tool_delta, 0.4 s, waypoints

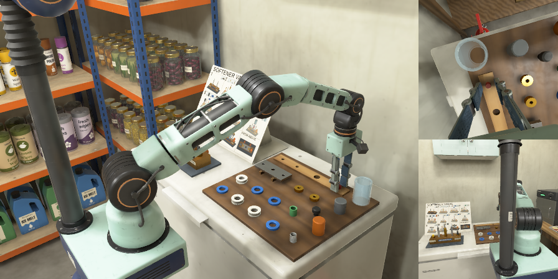R 372 741 1062, 0 100 0, -81 0 -59, 35. Base. Camera 784, -3 46 89, 100 7 0

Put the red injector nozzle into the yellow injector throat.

R500500500500500500466 B500500500
